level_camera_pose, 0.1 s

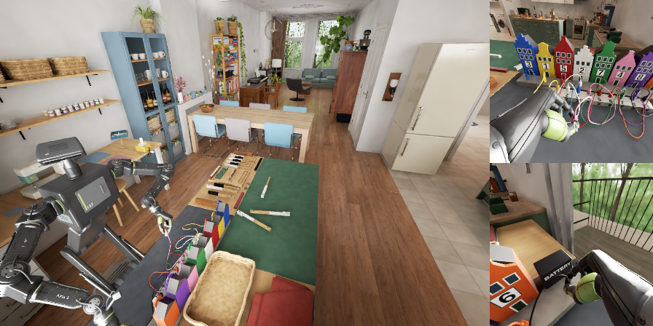R -438 1003 343, 60 78 17, 28 -1 -96, 0, tips 14 37 124, 18 59 126, 7 45 63, -10 43 56, -22 42 51. L -487 962 842, 6 78 -62, -99 -1 -11, 1, tips 16 -37 123, 16 -60 125, 7 -46 62, -10 -43 56, -22 -42 50. Base. Camera 1077, -1 51 86, 100 2 0
R391751336560578517528499404000t500500500i500500500m500500500r500500500l500500500 L378740461506578438401499489001t500500500i500500500m500500500r500500500l500500500 B500500500

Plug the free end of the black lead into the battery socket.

R390751336560579517528499404000t502512496i500486495r500500501 L378740461506578438401499489000t502488495i502513496
